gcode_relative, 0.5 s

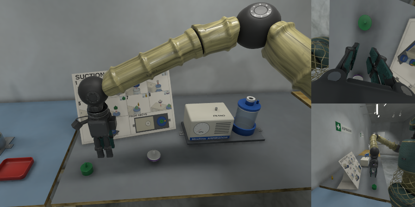R 778 91 93, -1 0 -100, 81 -59 -1, 32. Base. Camera 276 263 597, 66 -52 -54, -63 -78 -1

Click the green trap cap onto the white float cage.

G91 G1 X18.0 Y52.8 Z-9.6
